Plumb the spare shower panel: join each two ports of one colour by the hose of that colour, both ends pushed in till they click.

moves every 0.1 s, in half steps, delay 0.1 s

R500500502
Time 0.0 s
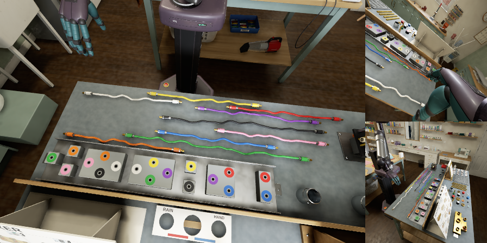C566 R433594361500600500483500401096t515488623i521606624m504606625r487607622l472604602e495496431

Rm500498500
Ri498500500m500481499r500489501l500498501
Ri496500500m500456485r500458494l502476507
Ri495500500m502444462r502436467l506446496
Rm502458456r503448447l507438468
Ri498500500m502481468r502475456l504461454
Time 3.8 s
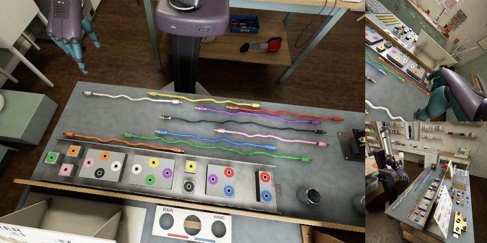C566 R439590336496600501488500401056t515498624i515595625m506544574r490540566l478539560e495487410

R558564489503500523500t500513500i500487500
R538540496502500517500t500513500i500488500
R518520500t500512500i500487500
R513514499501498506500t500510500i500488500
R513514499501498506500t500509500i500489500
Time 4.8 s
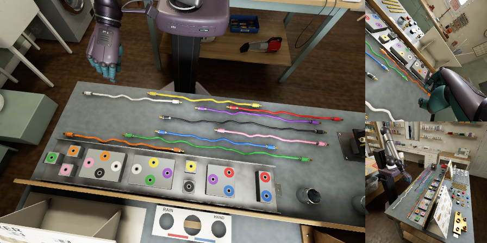C566 R450603334478598502489500401014t515525624i515566625m506544574r490540566l478539560e495487409

R513516499503500507500t500506499i500494499m500500499r501500500l501500500e474502504
R513518499501500506500t501514496i502487496m500500498r500500498l500500498e456504512
R510512500501500506500t499491503i498511503m500500502r500500501l500500501e448506523
R512510501e450506519
R512510501501500504500m500500502e456506514
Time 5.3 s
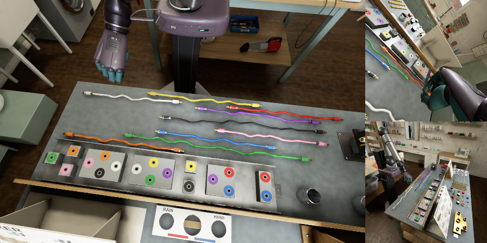C566 R452607333473596503489500401000t515535623i516558624m506544573r490540565l479539559e489488411

R515512497501498506500
R533534491502500517500i500501500e439518480
R561566485503500531500e408540428
R585592477502498544500e391570360
R598604473502496552500e409604298
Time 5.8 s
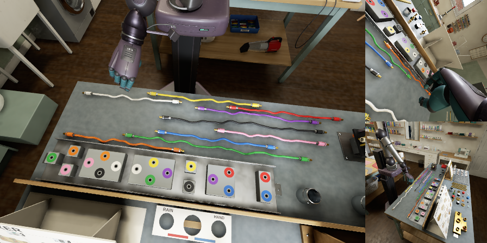C566 R459615332462592506488501401012t515528625i515565625m506544575r490540566l479539560e476491408

R600610474502498552500e455636260
R600614478505498550500e514658253
R590610482504500544500e556662281
R581604486504500538500e580654323
R561588492502500527500e573626377
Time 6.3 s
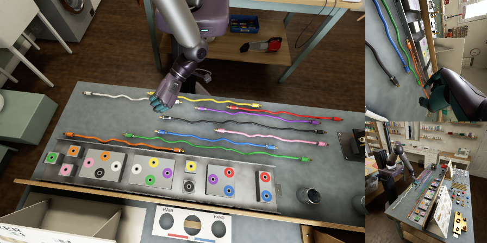C566 R479638326432573507490500401012t515527625i515565625m506544575r490540566l479539560e468519362

R538570496e550594425
R517546498
R504524501
hold
hold
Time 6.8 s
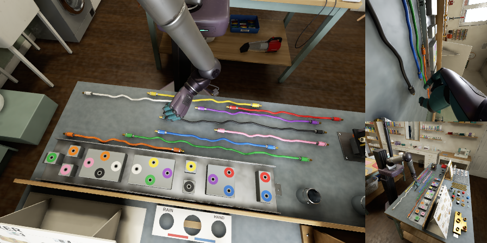C566 R486650325426567508490500401012t515527625i515565625m506544575r490540566l479539560e479538344

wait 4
R499496504
hold
hold
hold
R498502502
R492518498500498500500
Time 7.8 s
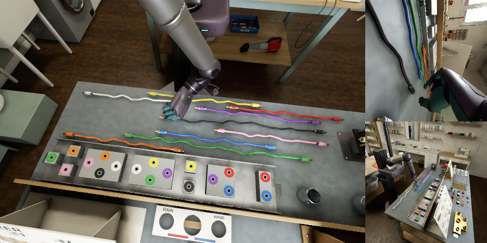C566 R486650325426567508490500401012t515527625i515565625m506544575r490540566l479539560e479538345

R488536497
R486546497
R490544500
R494530501
hold
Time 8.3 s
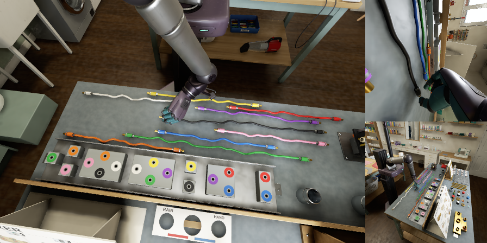C566 R484657324426567507491500400012t515527625i515565625m506544575r490540566l479539560e479544342

hold
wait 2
R500500502
R500502502
R500506502
R498506502
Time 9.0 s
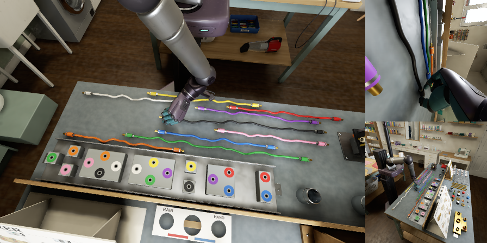C566 R484659324426567507491500400012t515527625i515565625m506544575r490540566l479539560e479546341

R498506502
R500506502
R500506502
R500508502
R500498502
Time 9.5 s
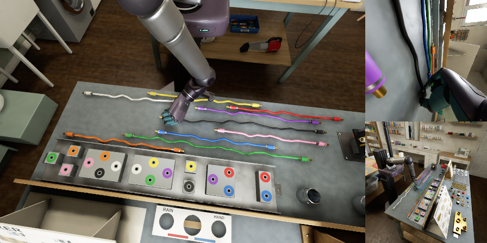C566 R483660324426567507491500400012t514527625i515565625m506544575r490540566l479539560e479547341

Rt502501499
Ri500501500
hold
Rt501500500
hold
R502500502496500501500
R509504506489500504500
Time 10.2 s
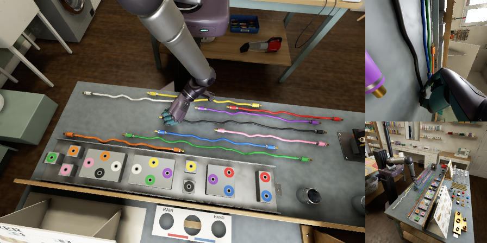C566 R484660324426567507491500400011t515528624i515565625m506544575r490540566l479539560e480547341

R513504507485500503500
R511504507
Rt504499501
hold
Rt506498501
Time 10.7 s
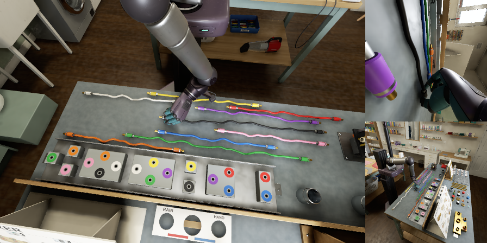C566 R485661325425566503491493401011t512529624i515566625m506544575r490540566l479539560e482550339

R500502502t505503501i500496500
Rt504504500
Rt503505500i500496500
Rt503506500i500495500
hold
Rt503506500i501494500
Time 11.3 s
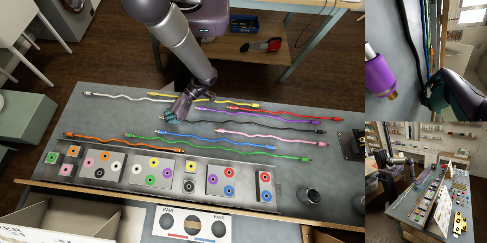C566 R485661325425566502491493401006t512532624i515562626m506544575r490540566l479539560e483550339

Rt503505499i501495499
Rt504517494i503483494m500500497r500500498l500500498
Rt506527489i505473488r500500497
Rt506530486i506468484m500500497l501500497
Rt506530487i507468484m500500497r500500497l501501497
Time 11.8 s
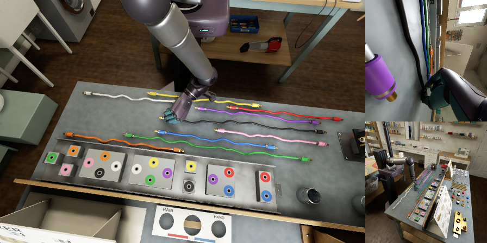C566 R485660324425566502491493401001t513536624i515561626m506544572r490540564l479539558e483550339

Rt505529487i506468484m500500497r500500497
Rm500500497l501500498
Rm500500497r500500497l500500498
hold
Rm500500497r500501497l500500498
hold
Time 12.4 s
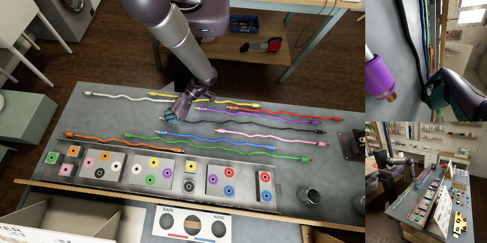C566 R485660324425566502491492401001t512536624i516560626m506544567r490540559l479540554e483550339

Rm500500497r500501498l500501498
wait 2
R498476502t506532484i507465481m500501498r499501499l500501499
R491448496t507534483i508463479
R468426470t506532485i506466482r499501499e466422539
R442428441t506524490i505473488m500500499r500501499l500501499
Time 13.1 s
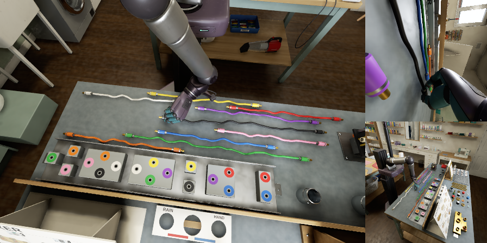C566 R485657324425566502491493401001t512536624i516560626m506545563r490542556l478541551e482546340

R417448415t505517494i503481492
R404470398i503481493r500501499
R398484392t505519493i504479492r500501500e454482529
R396490390t504524491i504476490e456496521
R396490392t505527489i504473487e460506515
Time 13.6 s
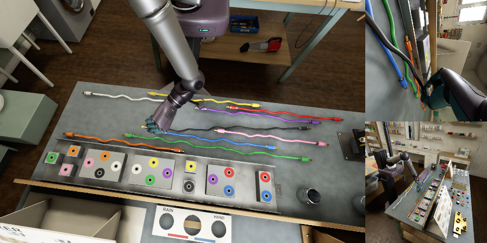C566 R469647306425566503490493401002t513535624i517560626m506545562r490543555l478542550e472534349

R394492391t505530487i504470485e465514510
R390490399t507534484i506467482l501499501e465518508
R383490410t508537482i508464480e465520508
R370486439e457514517
R359484470t509537481i507465480e451508528
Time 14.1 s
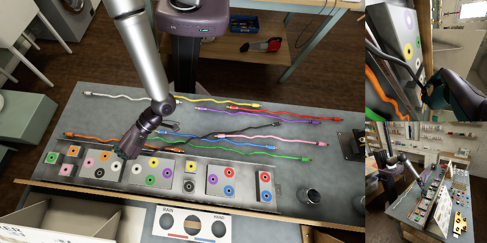C566 R445645283425566503490493401001t511535624i516559625m506545562r490543556l478542551e464536352

R351482497e444502536
R349482513e443500542
R350482519e445500543
R352482519e447506541
R361480515t509534484i506468483e453510534
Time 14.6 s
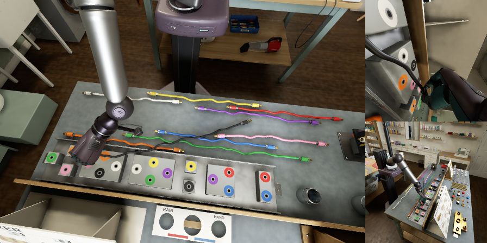C566 R414642280425566503490493401001t511535624i516559625m506545562r490543556l478542551e453536359

R381478508498500500500t509531486i506471485e460512530
R444482495492494492500t508523491i504478490r500500499l500501499
R505488487484488482500t507518494i503483494
R540494487474480469500
R541494491470476462500
